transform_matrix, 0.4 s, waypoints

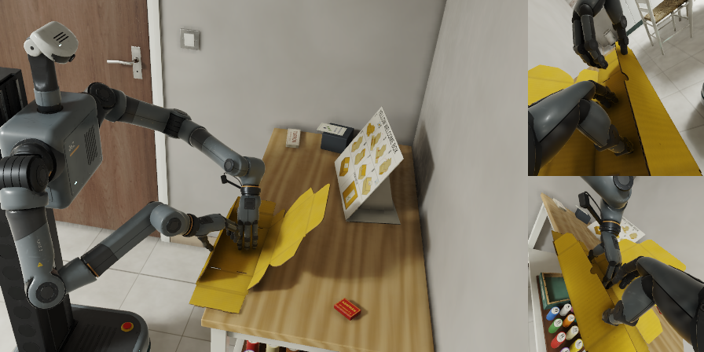R 534 -30 858, 30 23 -93, 74 56 37, 53, tips 16 11 124, 27 81 124, 6 81 124, -16 82 121. L 590 77 798, 1 -1 -100, -13 99 -1, 79, tips 17 1 124, 28 -94 125, 6 -95 124, -17 -95 121. Base. Camera 753 -1262 1870, -7 85 -53, 99 12 6
right matrix: -0.608 0.736 0.297 0.534 0.794 0.564 0.228 -0.030 0.001 0.374 -0.927 0.858; gripper: 0.053; thumb: 0.016 0.011 0.124; index: 0.027 0.081 0.124; middle: 0.006 0.081 0.124; ring: -0.016 0.082 0.121
left matrix: -0.991 -0.132 0.010 0.590 -0.133 0.991 -0.010 0.077 -0.008 -0.012 -1.000 0.798; gripper: 0.079; thumb: 0.017 0.001 0.124; index: 0.028 -0.094 0.125; middle: 0.006 -0.095 0.124; ring: -0.017 -0.095 0.121
base: 0.000 0.000 0.000

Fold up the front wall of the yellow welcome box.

right matrix: -0.614 0.740 0.275 0.554 0.789 0.577 0.211 -0.031 -0.002 0.346 -0.938 0.846; gripper: 0.037; thumb: 0.015 0.018 0.123; index: 0.026 0.081 0.124; middle: 0.006 0.082 0.124
left matrix: -0.993 -0.122 -0.007 0.588 -0.122 0.993 -0.002 0.078 0.007 -0.001 -1.000 0.785; gripper: 0.084; thumb: 0.015 0.004 0.124; middle: 0.006 -0.098 0.125
